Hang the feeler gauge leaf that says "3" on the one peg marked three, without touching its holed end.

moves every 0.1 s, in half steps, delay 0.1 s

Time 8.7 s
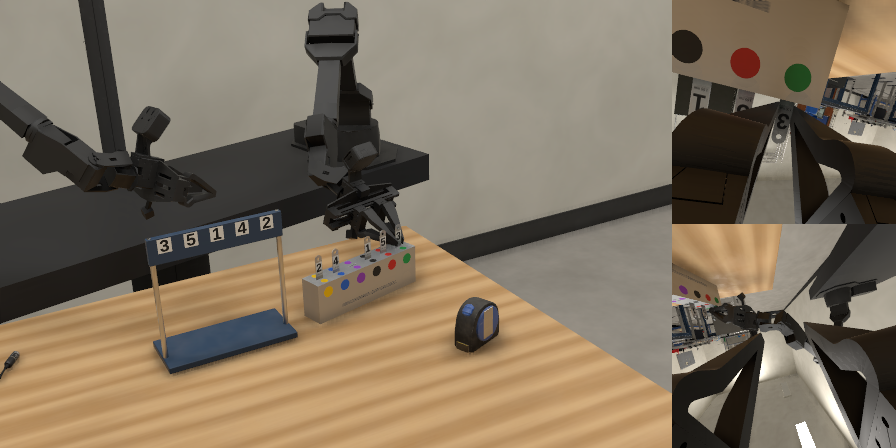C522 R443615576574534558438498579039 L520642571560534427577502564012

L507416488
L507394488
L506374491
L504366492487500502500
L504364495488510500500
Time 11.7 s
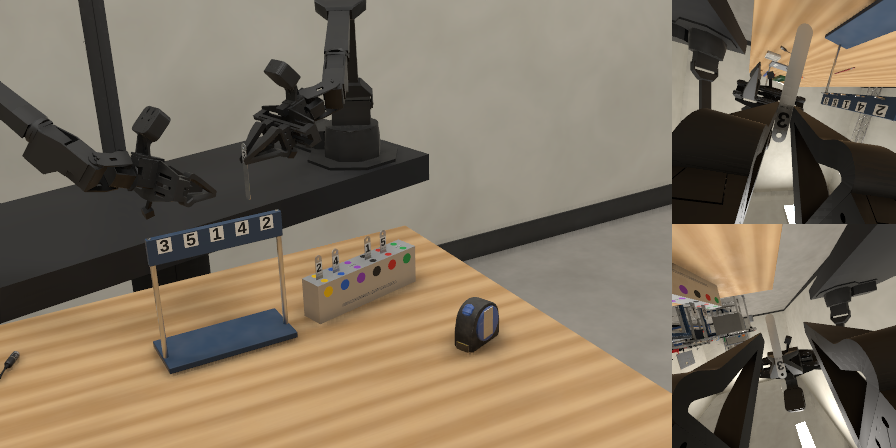C522 R443615576574534558438498579039 L455608583427534441564501423012

hold
hold
L494472494494502502500
hold
hold
R518478505501500494500
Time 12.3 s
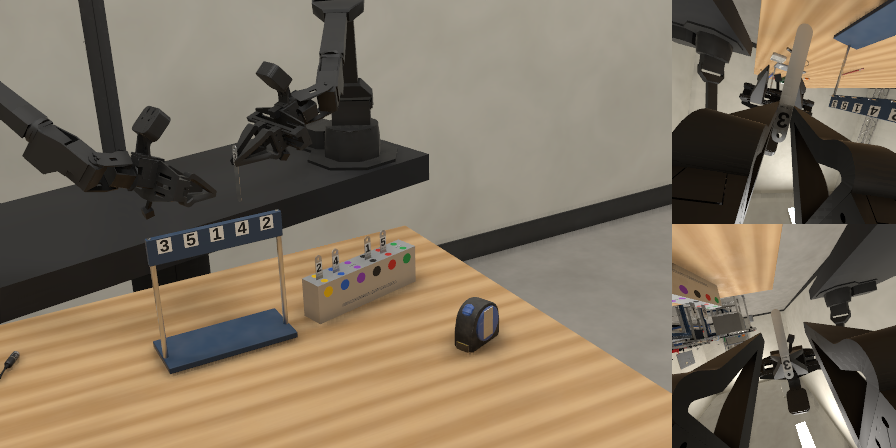C522 R443615576574534558438498579039 L452608583426534442562501421012

R529472512501498494493
R546466520506500494500
R556462528506500494495
R556464528506500494500
R553468525506500494500
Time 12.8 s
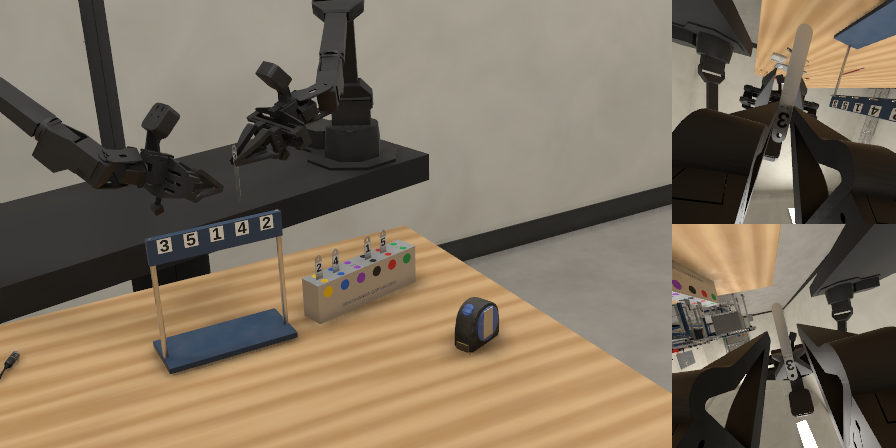C522 R448614578574533559438497579027 L452608583426534443561501421012

R540472517
R528474510
R519476504
hold
hold
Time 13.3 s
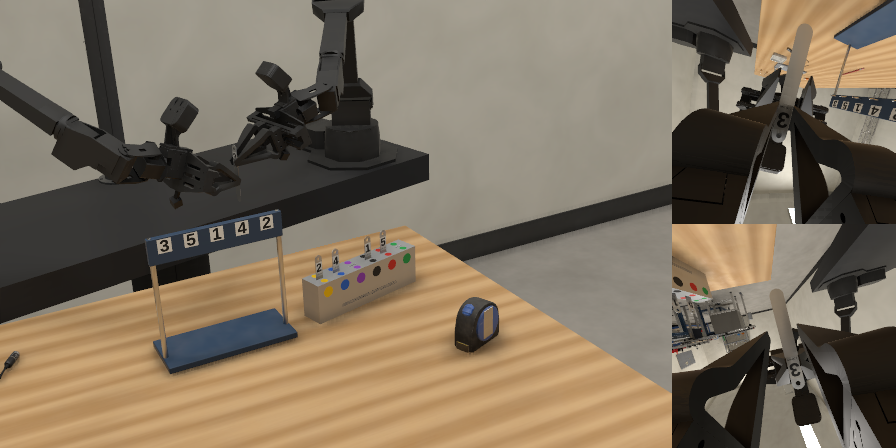C522 R454613581574532560438495579027 L452608583426534443561501421012

hold
R509468506
R511460510502502492497
R514458515
R515460516501504490500
R516464513500504493500
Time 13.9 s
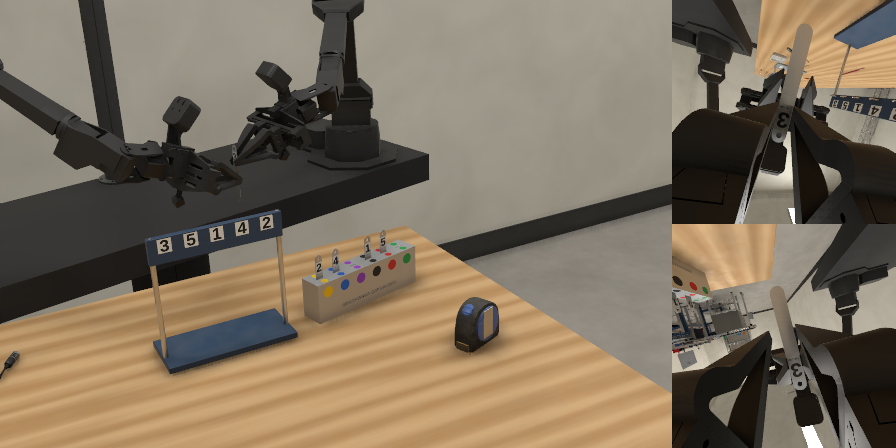C522 R455612582574531559439494579024 L452608583426534443561501421012

R517470511
R513472506
hold
hold
R508474502500500493495
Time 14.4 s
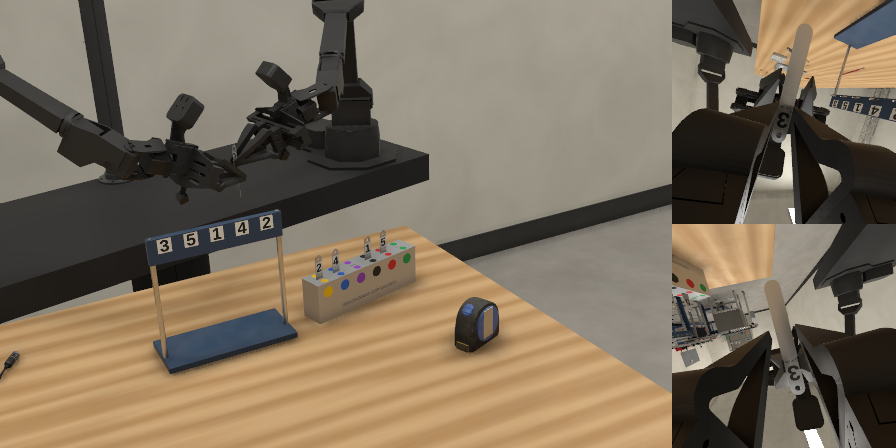C522 R456612583575531558440495580024 L452608583426534443561501421012

hold
hold
hold
R507476503498500494481
hold
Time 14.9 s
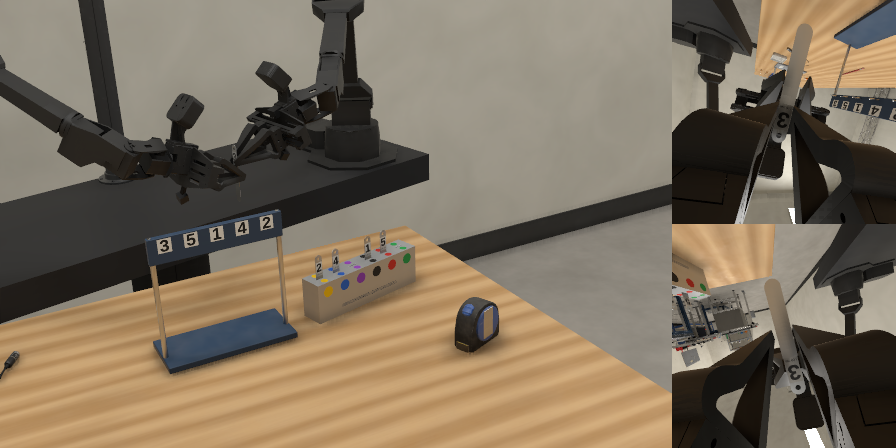C522 R456612583575531558440495580012 L452608583426534442562501421012

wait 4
L499472498494500502500
hold
hold
hold
L499472498494500502522
hold
hold
hold
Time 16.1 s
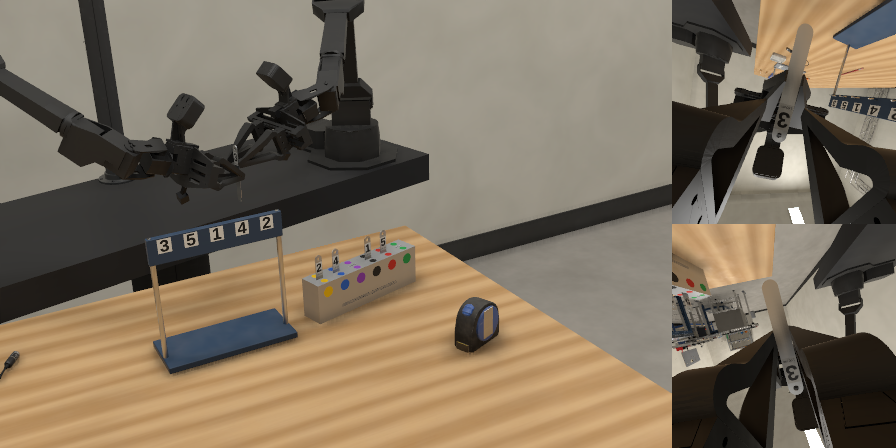C522 R456612583575531558441495580012 L453608583426534442562501421034

L503470501
L511462505492500503500
L526456514
L548454526491498504500
R501472497500502493500 L570454526487498506512
R488468486500508493500 L583466510487498509500
R474464474499518491500 L581480488486500512504
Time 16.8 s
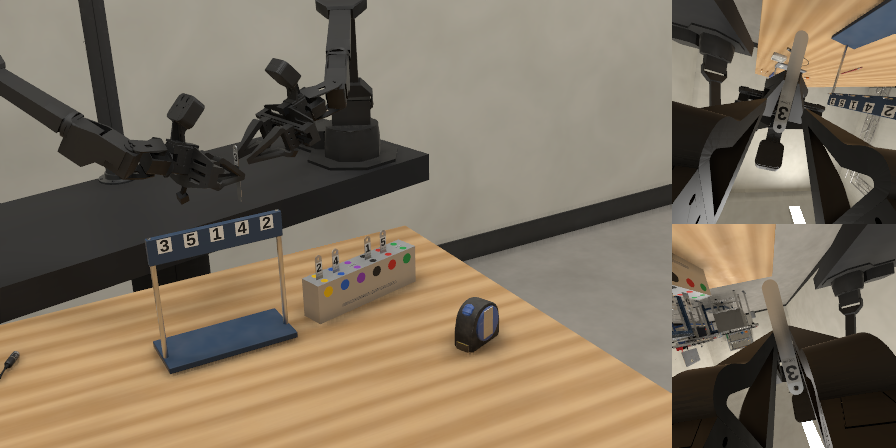C522 R457612583576531558441495580012 L457607586425533442561500421046

R461462466497536492500 L569486467486500512500
R454464456497552492500 L549498454
R448474446498562494500 L530492454
R444486444498566494500 L516484466
R440496439501568494500 L509480477492502503500
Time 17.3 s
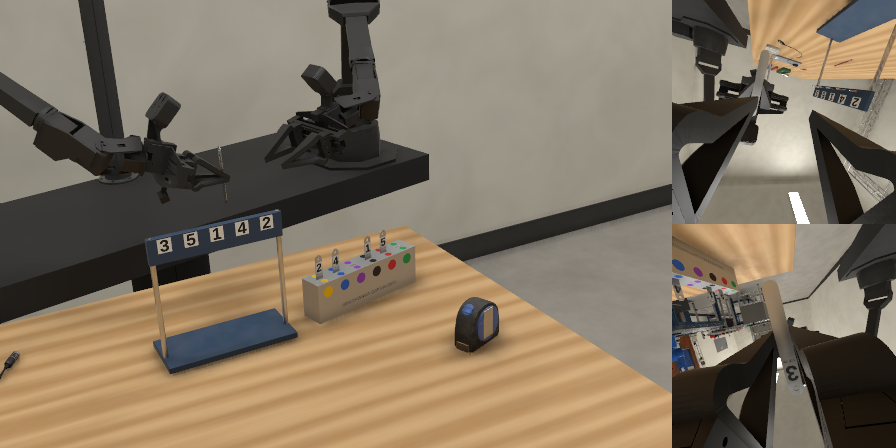C522 R450611576588530538461498592011 L469609582424527441561500421050

R440504434502568496500
R444508434507566496500
R451510432508564497500
R454520430508564497500
R453526425506568498500
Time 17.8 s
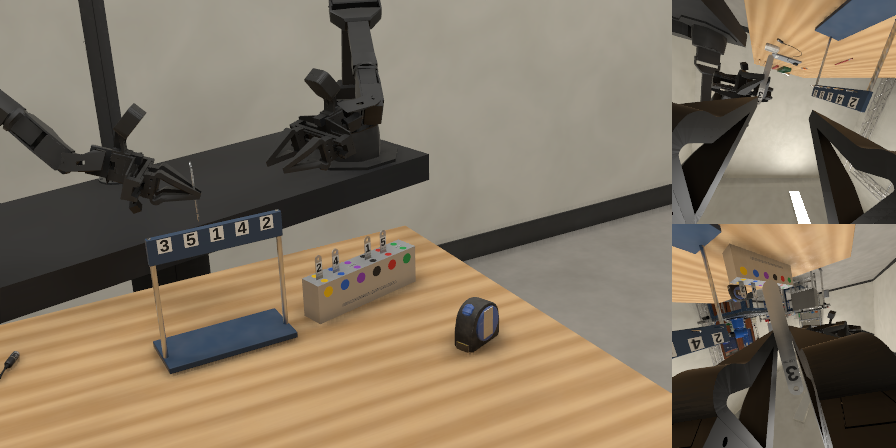C522 R439615564595530496504501600011 L470610580423526442560500420050

R454526423505570497500
R459524419503574498500
R468522415502574496500
R478516416501576494500
R489510418500574493500
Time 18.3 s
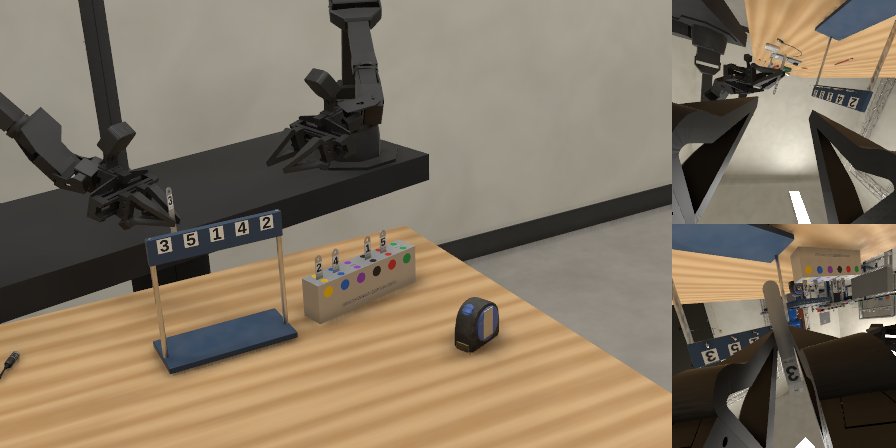C522 R430622548583531454548501588011 L470610580423526442560500420050

R497508426498572494500
R503506438499566496500
R508500454499556496500
R512494471499542496500
R513490484499528496500
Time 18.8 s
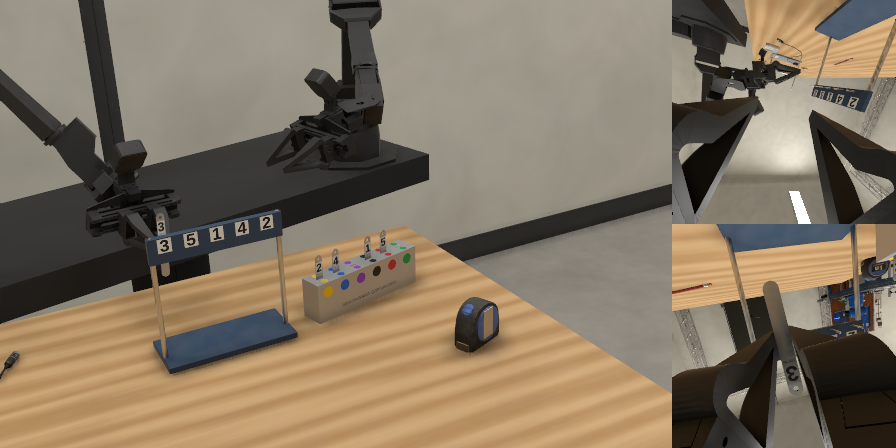C522 R428627534553531421583501556011 L470610580423526442560500420050

hold
hold
hold
hold
R510488493500502493500
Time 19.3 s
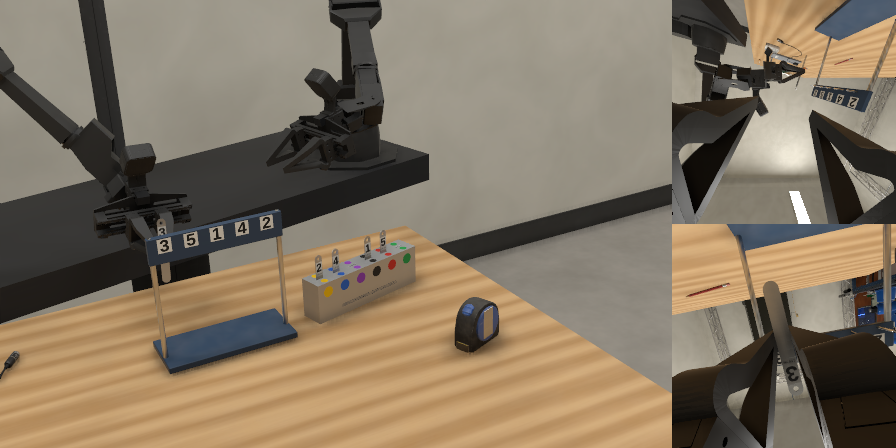C522 R428628532542531415589501545011 L470610580423526442560500420050

R511494483506504491500
R511500469511506488500
R511502459516510487500
R512502453517510486500
R516500458515508486500
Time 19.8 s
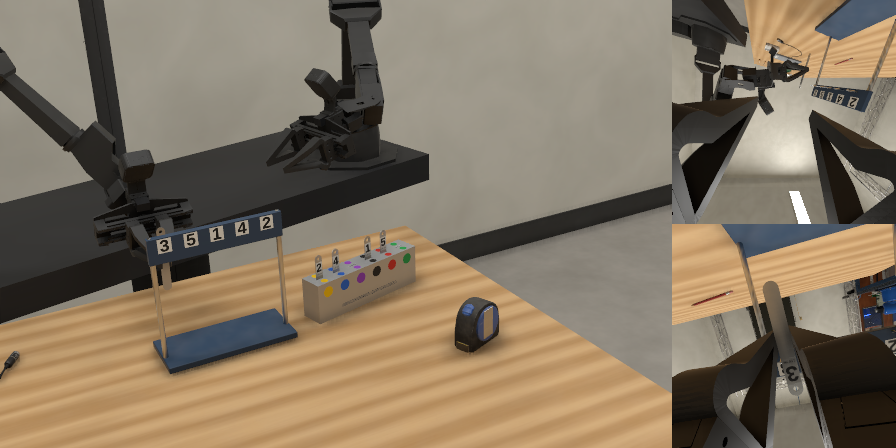C522 R429630528541535416591496542011 L470610580423526442560500420050

R519496464510504489500
R519492471
R519486478
R516484485
hold
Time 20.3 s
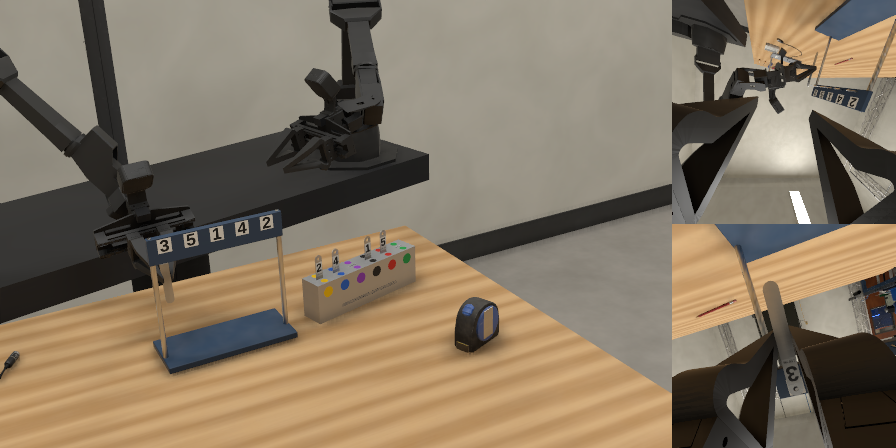C522 R430633522540539417592490539011 L470610580423525442560500420050

R512482492497500495500
hold
hold
hold
R508478490496500498500
R507476488494500502500
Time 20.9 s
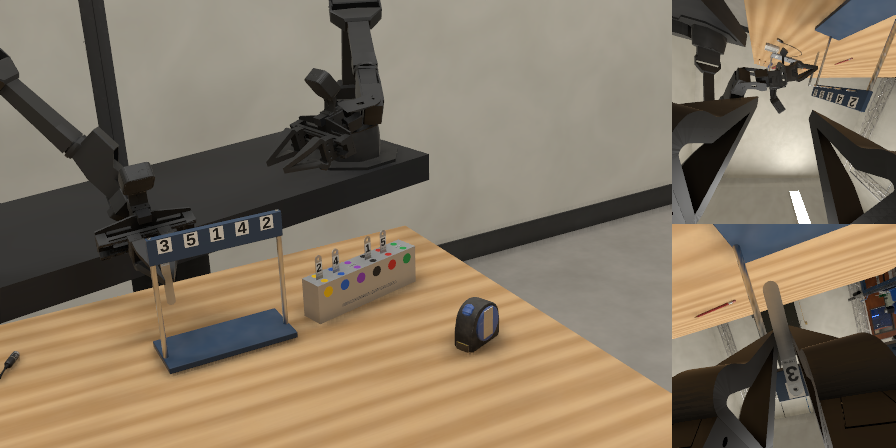C522 R431633522540539417591491539011 L470610580423525442560500420050

R505476485492498505500
R503476483490498507500
R503478483492498505500
R505478485492498503500
hold
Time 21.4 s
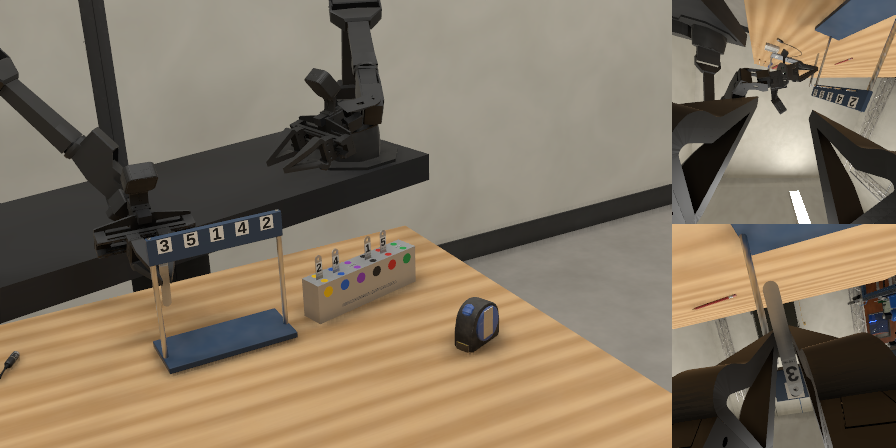C522 R430633520538539416591498541011 L470610580423525442560500420050

hold
R508480495496500498500
hold
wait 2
R507482493501502490500
R506484491504504488500
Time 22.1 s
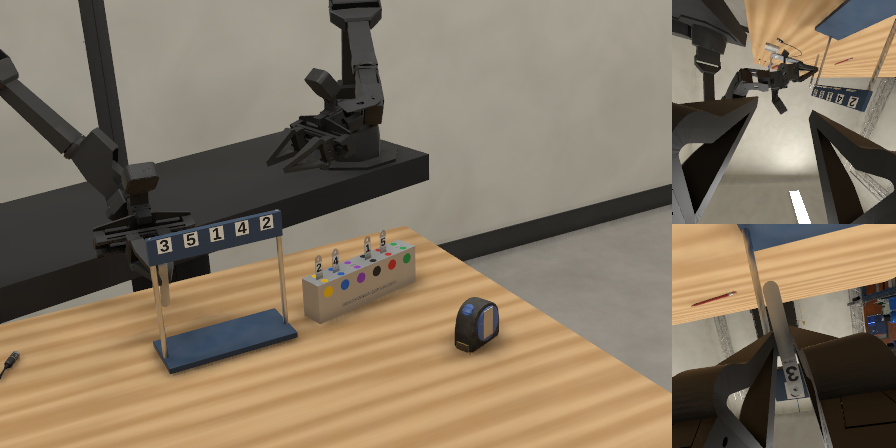C522 R430633520538538416591500542011 L470610580423525442560500420050

R507484488
R503484486501502494500
R502482484496500501500
R502480484493498507500
R505480485491496508500
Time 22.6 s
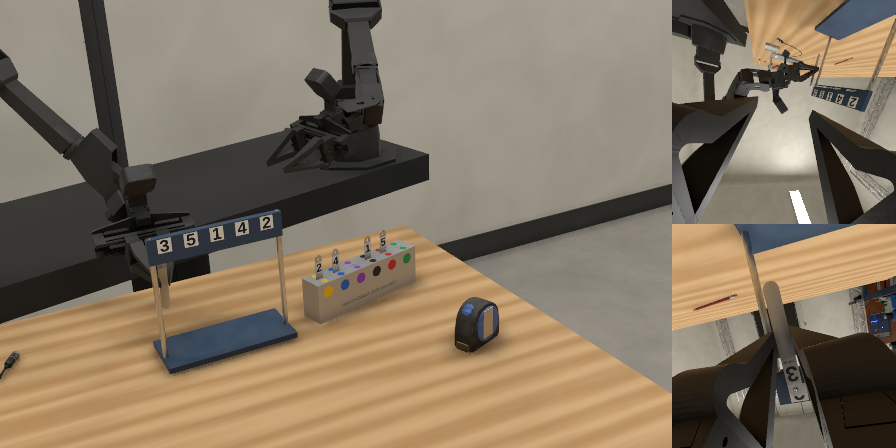C522 R430633519538539416591498541011 L470610580423525442560500420050

R509480485493498504500
R515482483497504492500
R521482484502506484500
R520484487502508482500
R518482488502508482500
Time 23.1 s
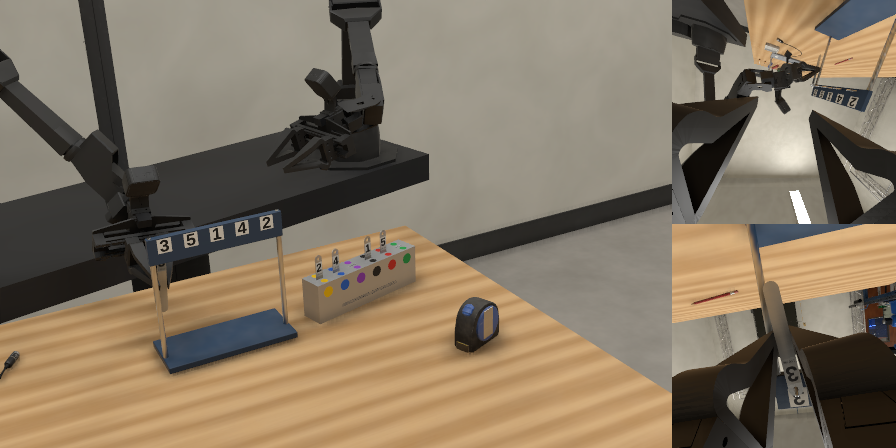C522 R430633517537539416591502541011 L470610580423525442560500420050

hold
hold
hold
hold
R508480495498502494513
hold
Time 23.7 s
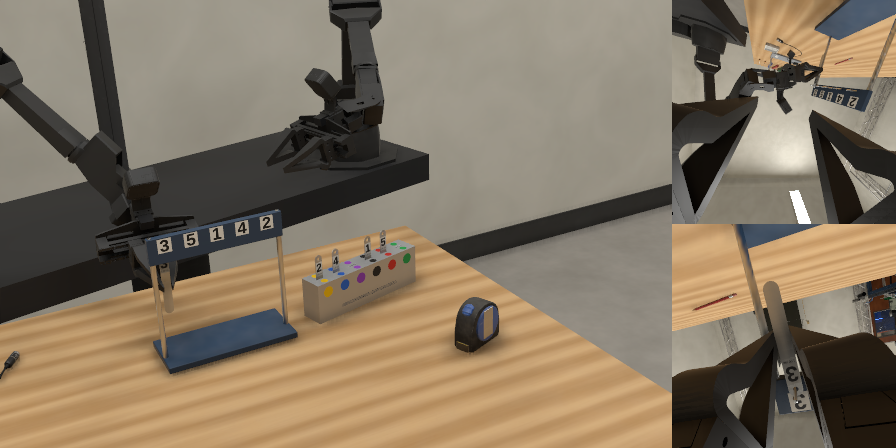C522 R431633516537538415592496538011 L470610580423525442560500420050

hold
hold
R506476501
R499470513497500492500
R489464531
R477458553
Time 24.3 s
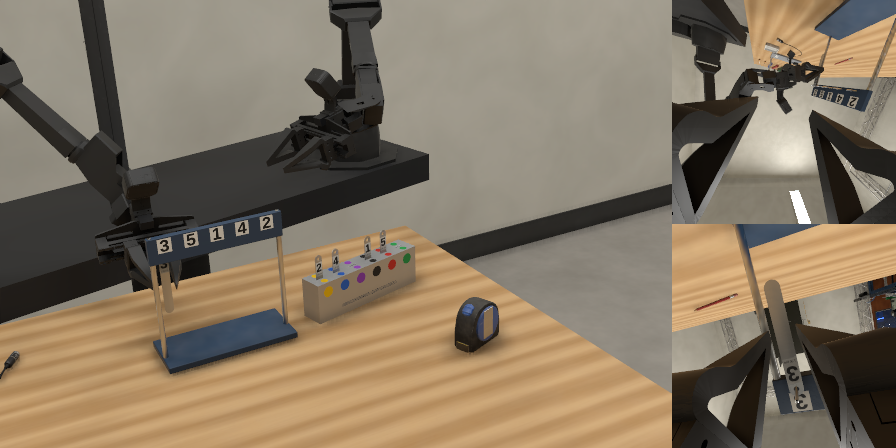C522 R431633516536538415593496537024 L470610580423525442560500420050

R471450569497498492512
R468446576
R467444574498500494514
R470442567
R474446555
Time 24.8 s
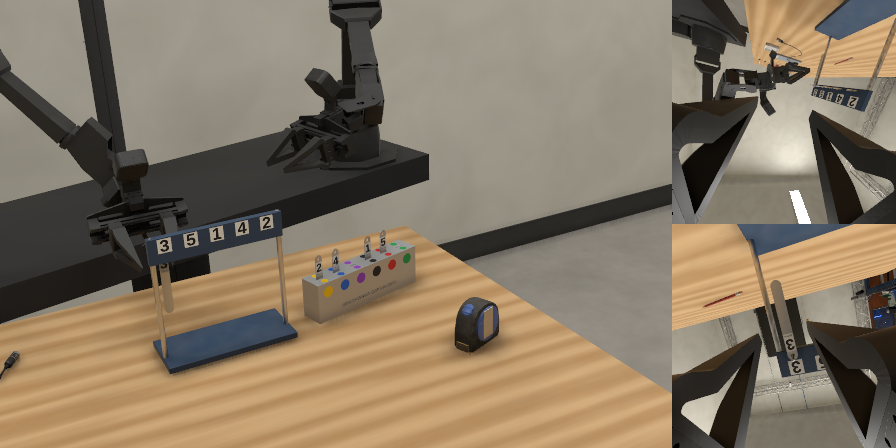C522 R426629528537537415592495538044 L470609580423525442560500420050

R483452540
R489462524
hold
hold
hold
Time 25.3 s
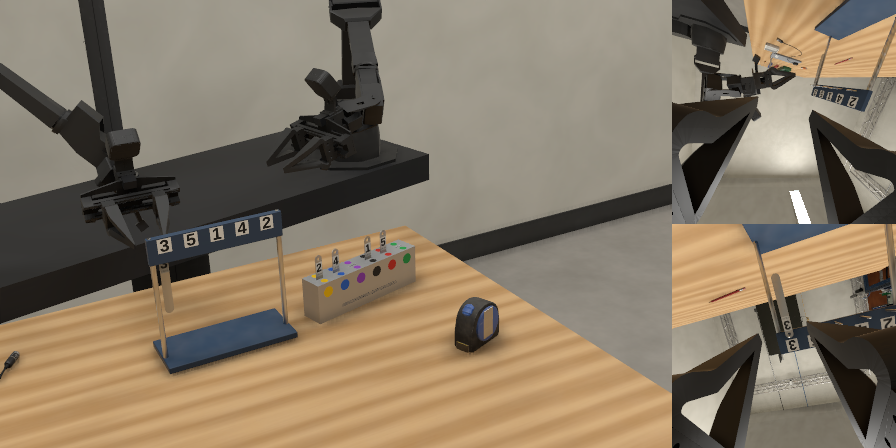C522 R422624536537537415592495538044 L470609580423525442560500420050

R499478503499498496500
hold
hold
R501478502
hold
hold
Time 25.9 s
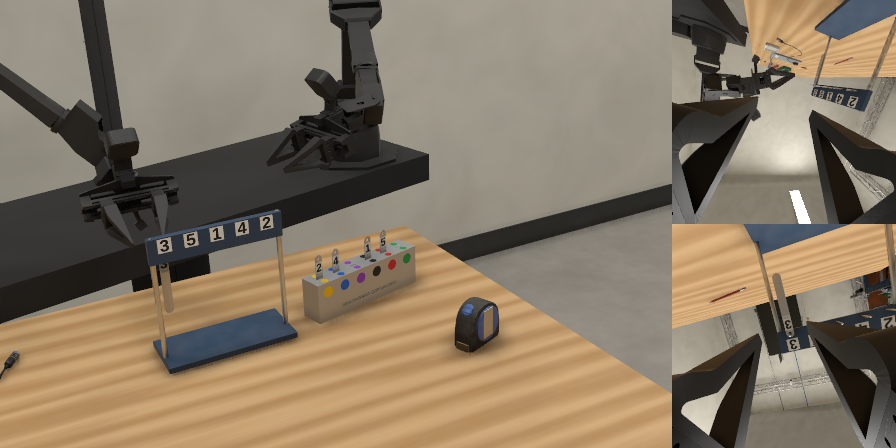C522 R422624536537538415592495538044 L470609580423525442560500420050

hold
hold
hold
hold
hold
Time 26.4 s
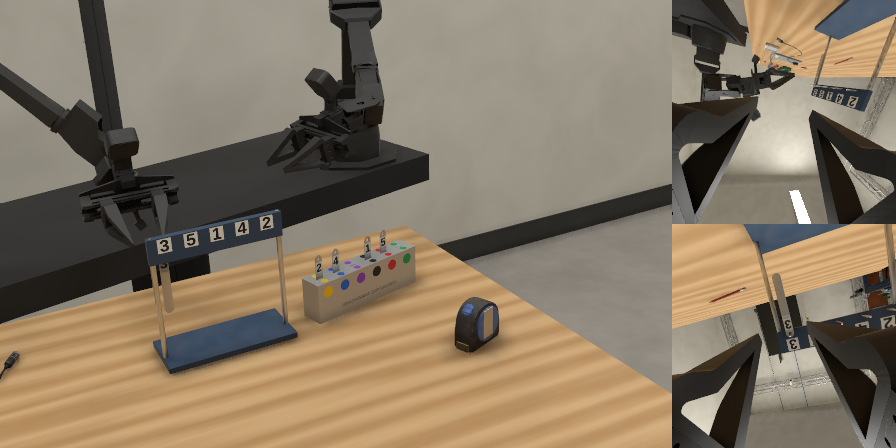C522 R422624536537538415592495538044 L470609580423525442560500420050

hold
hold
hold
hold
hold
hold
hold
hold
hold
L504476495
done
